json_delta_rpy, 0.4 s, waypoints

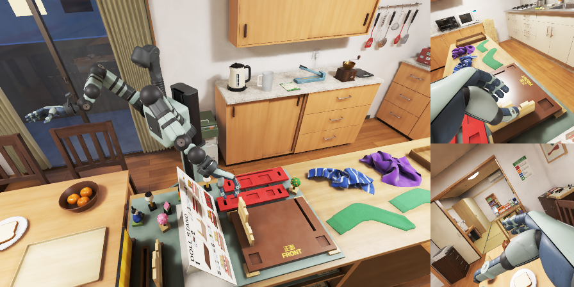R 586 -137 458, 87 49 -8, 49 -87 8, 81, tips 13 -10 103, 18 89 104, 3 90 105, -11 90 102. L 173 634 261, 28 53 -80, 86 -51 -4, 28, tips 12 -19 105, 18 -60 105, 3 -60 105, -10 -60 102. Base. Camera 570 1002 942, -53 -59 -62, -73 69 -3

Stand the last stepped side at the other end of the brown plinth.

{"right": {"position": {"x": -0.2, "y": 0.3, "z": 0.3}, "rotation": {"roll": 0.0, "pitch": -0.1, "yaw": 0.0}}, "left": {"position": {"x": 151.2, "y": -26.8, "z": 64.5}, "rotation": {"roll": -6.3, "pitch": 3.2, "yaw": 0.0}, "thumb": {"thumb_x": 0.1, "thumb_y": 0.3, "thumb_z": 0.0}, "index": {"index_x": 0.0, "index_y": 0.5, "index_z": 0.5}, "middle": {"middle_x": 0.0, "middle_y": -0.1, "middle_z": 0.0}, "ring": {"ring_x": 0.0, "ring_y": -0.2, "ring_z": 0.2}}, "base": {"forward": -0.2, "left": 0.0, "turn_left": 0.0}}
